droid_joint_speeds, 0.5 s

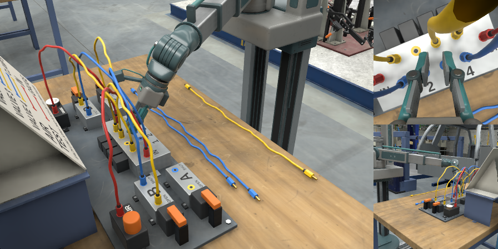R joints -33 86 125 124 -26 -69 59, 752 347 86, 48 -18 -86, -34 -94 0, 20. Torso joints 700. Camera 1053 1130 633, -43 -71 -55, -85 53 -3

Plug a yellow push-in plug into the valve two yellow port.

[0.05, 0.14, 0.010, 0.010, 0.76, -0.66, -0.22, 0.74, 0.000]
